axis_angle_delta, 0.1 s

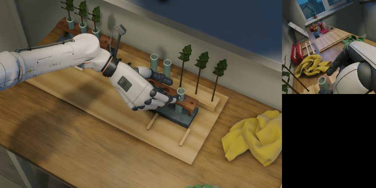R 591 -493 153, 48 -67 -56, -81 -58 1, 23, tips 21 35 176, 21 98 178, 9 61 104, -14 57 93, -31 56 83. Camera -172 -603 1194, 56 15 -81, 26 -97 0

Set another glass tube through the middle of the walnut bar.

position: 1.3 3.4 1.1; rotation: 0.69 0.24 -0.68 0.7; gripper: 2.3; thumb: 0.0 0.0 0.0; index: 0.0 -0.1 0.0; middle: -0.1 0.1 0.2; ring: 0.0 0.0 0.0; little: 0.1 -0.1 0.2
